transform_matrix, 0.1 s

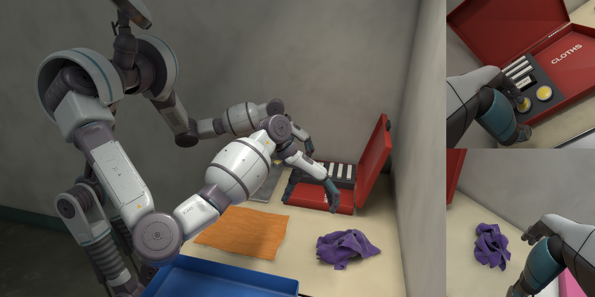R 695 -16 209, 0 0 -100, 100 0 0, 119, tips 21 -14 152, 30 130 154, 6 130 155. L 572 601 83, 0 0 -100, -100 -1 0, 48, tips 21 -25 153, 30 -93 155, 6 -92 155. Base. Camera 785 -1063 802, -30 87 -38, 94 33 0
right matrix: 0.000 1.000 0.000 0.695 1.000 0.000 0.000 -0.016 0.000 0.000 -1.000 0.209; gripper: 0.119; thumb: 0.021 -0.014 0.152; index: 0.030 0.130 0.154; middle: 0.006 0.130 0.155
left matrix: 0.010 -1.000 0.004 0.572 -1.000 -0.010 -0.002 0.601 0.002 -0.004 -1.000 0.083; gripper: 0.048; thumb: 0.021 -0.025 0.153; index: 0.030 -0.093 0.155; middle: 0.006 -0.092 0.155
base: 0.000 0.000 0.000

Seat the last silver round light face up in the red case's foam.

right matrix: 0.001 1.000 0.000 0.695 1.000 -0.001 0.000 -0.016 0.000 0.000 -1.000 0.208
left matrix: 0.088 -0.996 0.004 0.544 -0.996 -0.088 -0.002 0.610 0.002 -0.004 -1.000 0.085; gripper: 0.047; thumb: 0.021 -0.024 0.153; index: 0.029 -0.092 0.154
